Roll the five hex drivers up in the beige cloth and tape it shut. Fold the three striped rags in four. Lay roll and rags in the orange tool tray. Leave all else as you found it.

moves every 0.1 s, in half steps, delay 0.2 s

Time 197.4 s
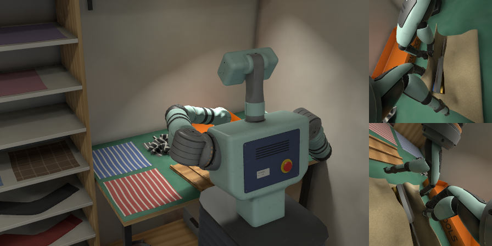C526 R563741685484598508413482545000t513532605i519541605m504537605e650719633 L549744669496596471487471405081t513508604i518414605m503413605e495671611

L490490486506500499500
L493490490
L495492494503500500500
hold
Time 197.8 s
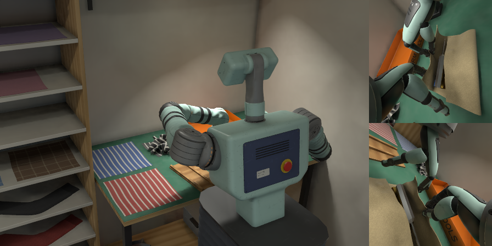C526 R562741685484598508413482545000t513532605i519541605m504537605e650719633 L547742667497597475487475404081t513508604i518414605m503413605e491668610

L499496494
hold
hold
hold
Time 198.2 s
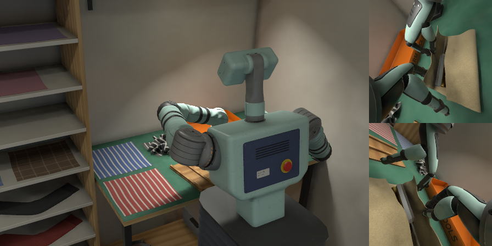C526 R562741685484598508413482545000t513532605i519541605m504537605e650719633 L547741667497597476486476404081t513508604i518414605m503413605e490668610

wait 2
L500496500t500497500m500502500
L500496503t500494500i500504500m500505500
L500496503503498500500t500494500m500505500
L500496503t500495500i500504500m500505500
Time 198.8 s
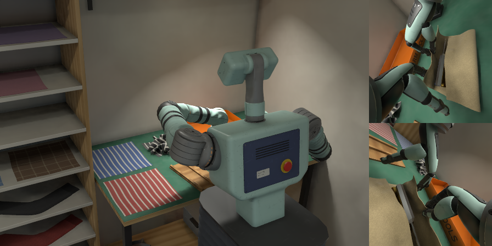C526 R562741685484598508413482545000t513532605i519541605m504537605e650719633 L547741667497597476487476404079t513506604i518414605m503414605e490668610

L500496503503498500500t500494500i500504500m500505500
L502496501t499494500i500505500m500505500
L502496501503498500500t500494500m500505500
L500496503t500494500i500504500m500505500
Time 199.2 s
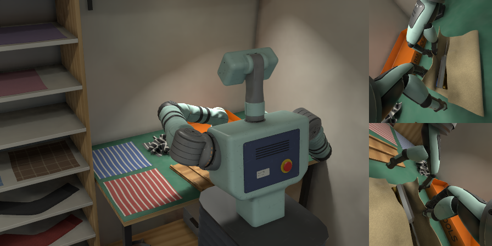C526 R562741685484598508413482545000t513532605i519541605m504537605e650719633 L547741669497597478488478403065t513499604i518420606m504421605e491668610

L500496503503498500500t500495500i500504500m500505500
L500496503t500495500i500504500m500505500
L499496502502498501500t500495500i500504500m500505500
L499496502503496500500t500496500i500504500m500505500
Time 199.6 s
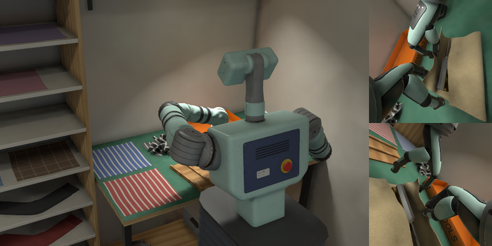C526 R562741685484598508413482545000t513532605i519541605m504537605e650719633 L547741670498598479489479403053t513492604i518426605m504427605e492668610

L500496503t500496500i500505500m500505500
L500498503t500496500i500504500m500505500
L500498503502498501500i500505500m500505500
L500496503503498500500t500497500i500505500m500505500
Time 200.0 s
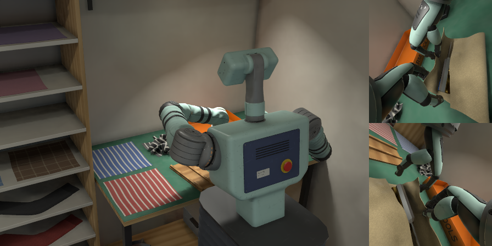C526 R562741685484598508413482545000t513532605i519541605m504537605e650719633 L547741671499598480491480402044t513488604i518430605m504432605e492669610

L500496503503498500500t500496500i500505500m500505500
L500498503503498500500i500505500m500505500
L502498501503498500500t500496500i500506500m500505500
L502498501503498500500t500496500i500506500m500505500
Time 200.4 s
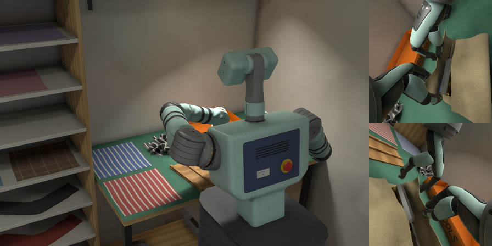C526 R562741685484598508413482545000t513532605i519541605m504537605e650719633 L548741672499598482492482402032t513483604i518437605m504439605e493669610

L500498503t500496500i500506500m500505500
L500498503502498501500t500496500i500506500m500505500
L500498503503498500500t500496500i500506500m500505500
L499498502503498500500t500496500i500506500m500505500
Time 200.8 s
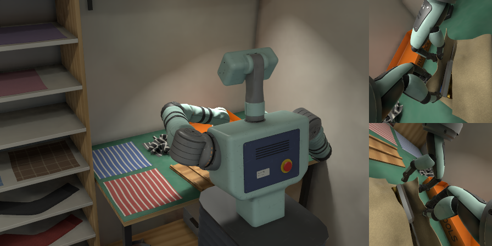C526 R562741685484598508413482545000t513532605i519541605m504537605e650719633 L548741673499599483494483402022t513479604i518444606m504445605e494669611

L499498502503498500500t500496500i500506500m500505500
L500498503503498500500t500495500i500506500m500505500
L500498503t500495500i500506500m500505500
L502498501502498501500t500495500i500507499m500505500
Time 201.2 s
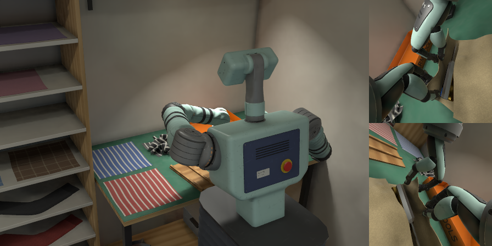C526 R562741685484598508413482545000t513532605i519541605m504537605e650719633 L548742675500599485495485401010t513474605i518451606m504451605e495670611

Lt500495500i500507499m500505500
Lt500495500i500506499m500505500
Lt500494500m500505500
L498498499t500493500
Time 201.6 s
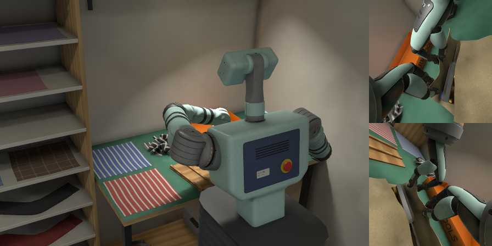C526 R562741685484598508413482545000t513532605i519541605m504537605e650719633 L549742675499599486496485401000t513469605i518458606m504457606e496670611

Lt500492497i499505498m500503498
Lt501480492i498513494m500507496
Lt503471486i497519490m501510494
Lt504468485i497520490m501510495
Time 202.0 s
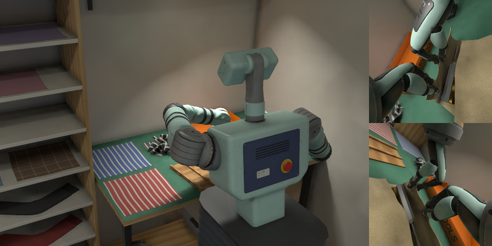C526 R562741685484598508413482545000t513532605i519541605m504537605e650719633 L548742676499599486496486401000t513469606i518459605m503461606e496670611

Lm502507496
Lt503469485
hold
hold
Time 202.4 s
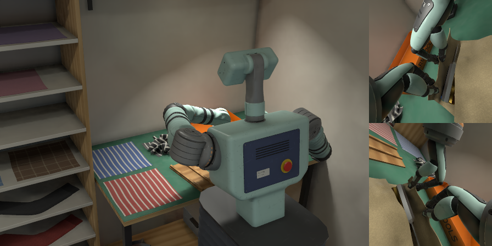C526 R562741685484598508413482545000t513532605i519541605m504537605e650719633 L549742676499599486496486401000t513468606i518459605m503464604e496670611

hold
hold
hold
hold
hold
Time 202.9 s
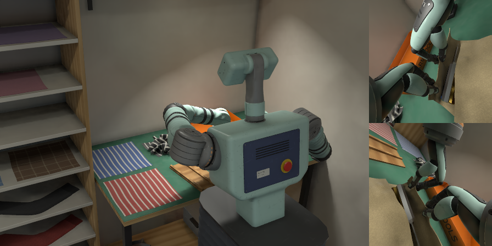C526 R562741685484598508413482545000t513532605i519541605m504537605e650719633 L548742676499599486496486401000t513468605i518459605m503465604e496670611

hold
hold
hold
hold
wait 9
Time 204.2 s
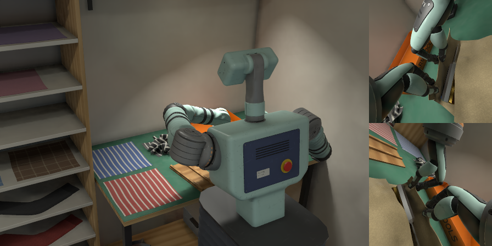C526 R562741685484598508413482545000t513532605i519541605m504537605e650719633 L548742676499599486496486401000t513467605i518459605m503464604e496670611

hold
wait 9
R501496496 L500494493504498498500
R503494492502500501500 L501494491508498499500
R505494489502502504500 L503492490514498500500
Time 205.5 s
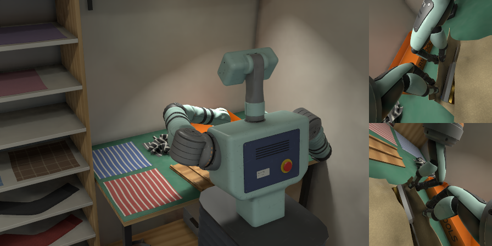C526 R562741685484598508413482545000t513532605i519541605m504537605e650719633 L549742676499599486496486401000t513467605i518459605m503464604e496670611

R506494487504504505500 L503490485517496500500
R508492486505504506500 L504490483518494498500e490488500
R509492484504504508500 L504490483520494499500
R508492486503504507500 L503490485516494502500
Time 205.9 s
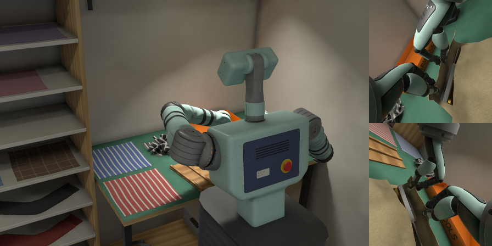C526 R564740683481598510414479547000t513532605i519541605m504537605e652720629 L549741674500600497499497400000t513467605i518459605m503464604e493668611

R508492486504504505500 L505490486514494500500
R508492486504502505500 L506492485514496500500
R508490486504502505500 L506492482514496500500
R507490483504504505500 L507490483512496501500
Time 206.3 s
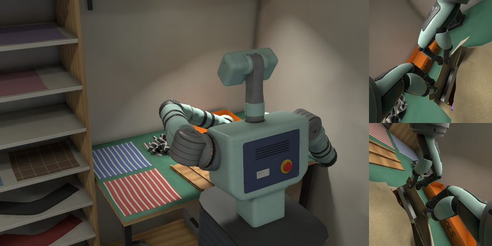C526 R565739680477596514417473549000t513532605i519541605m504537605e655722625 L551740672500600510504510401000t513467605i518459605m503464604e492667610

R506492485504504505500 L506490485512496501500
R508492486504504505500 L506490485512496501500
R506492487502504504500 L505492486510496500500
R504492488502502504500 L504492488507498500500
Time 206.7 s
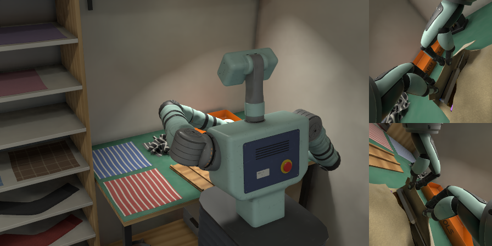C526 R567738678473595517419469550000t513532605i519541605m504537605e656723620 L552738669499598520507520402000t513467605i518459605m503464604e492668610

R503494492 L501494491504498501500
R502496494 L502496494
hold
hold
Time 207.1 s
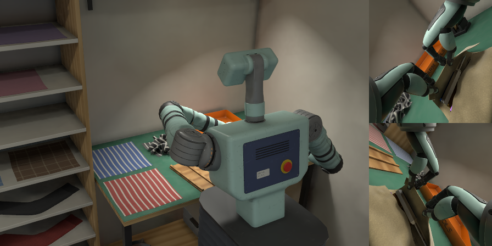C526 R568737676472594518421466551000t513532605i519541605m504537605e657724618 L553737667499597524509524403000t513467605i518459605m503464604e492668610

hold
hold
hold
hold
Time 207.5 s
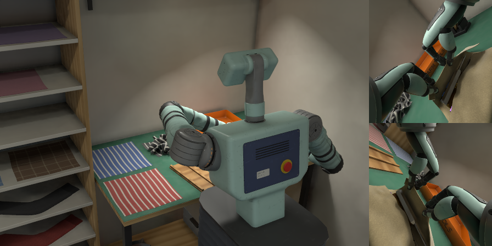C526 R568737676472594518421466551000t513532605i519541605m504537605e657724617 L553737667498597524509524403000t513467605i518459605m503464604e492668610

hold
hold
hold
R496496502500500497500 L497496500497500500500
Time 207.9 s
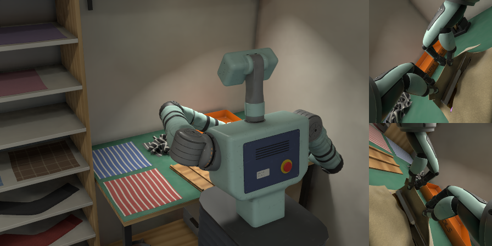C526 R568737676472594518421466551000t513532605i519541605m504537605e657724617 L553737667498597524509524403000t513467605i518459605m503464604e492668610

R494498505496498495500 L494496505493500500500e504490501
R490500510494494491500 L492498511488500499500
R488498516494492488500 L488500516481498499500
R486500520490492486500 L489502519477498498500
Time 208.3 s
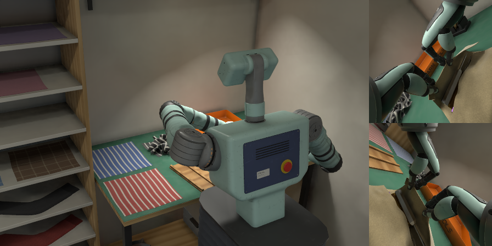C526 R567737677474595516419469550000t513532605i519541605m504537605e656722622 L552737668498598520509520402000t513467605i518459605m503464604e493667610

R486500520492490484500 L488500521477500498500
R487502518492488484500e475482549 L489502519478500497500
R487502515492488484500 L488504516478500497500
R487502515494490484500 L490504515478500497500
